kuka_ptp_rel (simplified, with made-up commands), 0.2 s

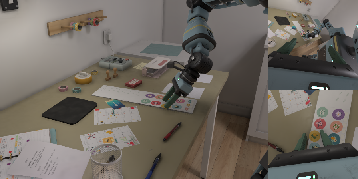R joints 56 79 -99 128 -6 -59 -71, 309 -399 26, 56 -17 -81, -28 -96 2, 47. L joints 95 35 -31 105 -56 86 6, 388 91 580, -18 -87 -45, -91 -2 41, 110. Torso joints 470. Camera 718 470 527, -27 -87 -42, -95 30 0

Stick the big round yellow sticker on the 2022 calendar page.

R: PTP_REL {A1 -0.38, A2 -0.73, A3 0.02, A4 -0.66, A5 -0.32, A6 -0.46, A7 0.80}
